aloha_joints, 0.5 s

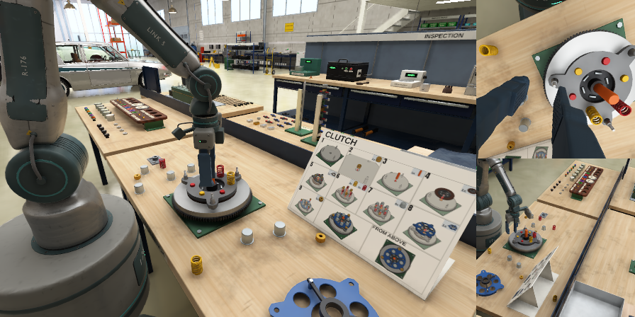R joints -2 3 134 1 43 20, 380 16 164, 0 2 -100, 33 94 2, 40. Torso joints 130. Base. Camera 273 -587 494, 28 86 -42, 95 -31 -1
[-0.034, 0.057, 2.331, 0.024, 0.748, 0.355, 0.44, 0.130, 0.000, 0.000, 0.000]

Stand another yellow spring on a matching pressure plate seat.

[0.288, 0.102, 2.458, 0.007, 0.580, 0.386, 0.44, 0.130, 0.000, 0.000, 0.000]
